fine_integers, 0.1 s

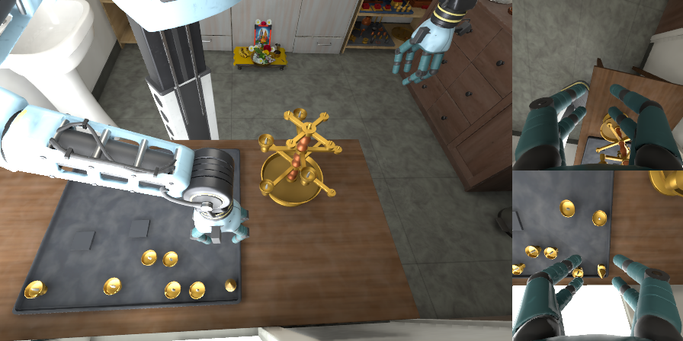R 474 -252 179, 2 -1 -100, 64 77 0, 42, tips 19 -29 131, 19 29 131, -19 30 131, -19 -30 131. L 502 379 299, 0 0 -100, 88 -47 0, 32, tips 19 24 131, 19 -24 131, -19 -24 131, -19 24 131. Base. Camera 622 -321 686, -36 39 -85, 68 74 5
47396,-25233,17901,10675,29347,-84,4228,1883,-2925,13116,1857,2922,13104,-1857,2966,13119,-1857,-2965,13117,50219,37912,29925,26872,16174,-9,3197,1881,2416,13127,1857,-2401,13070,-1857,-2448,13078,-1857,2415,13098,0,0,0

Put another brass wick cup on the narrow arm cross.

43848,-31345,13156,10745,29489,-37,4253,1882,-2922,13120,1857,2968,13099,-1857,2993,13109,-1857,-2991,13108,50217,37919,29912,26885,16180,-6,3208,1883,2417,13124,1857,-2488,13059,-1857,-2438,13074,-1857,2471,13094,5,0,-3
